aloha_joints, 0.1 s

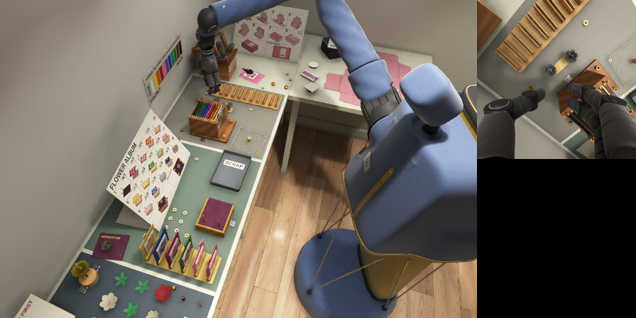R joints -35 127 23 95 -70 29 5, 714 -615 151, -2 3 -100, -40 92 3, 40, tips 0 -32 177, 15 30 178, -15 30 178. Torso joints 547. Base. Camera 625 655 1204, -2 -62 -78, -100 3 1
[-0.605, 2.208, 0.398, 1.657, -1.215, 0.512, 0.084, 0.26, 0.000, -0.032, 0.177, 0.015, 0.030, 0.178, -0.015, 0.030, 0.178, 0.547, 0.000, 0.000, 0.000]

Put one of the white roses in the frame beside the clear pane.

[-0.617, 2.166, 0.395, 1.665, -1.214, 0.470, 0.231, 0.26, 0.000, -0.032, 0.177, 0.015, 0.031, 0.178, -0.015, 0.030, 0.178, 0.547, 0.000, 0.000, 0.000]
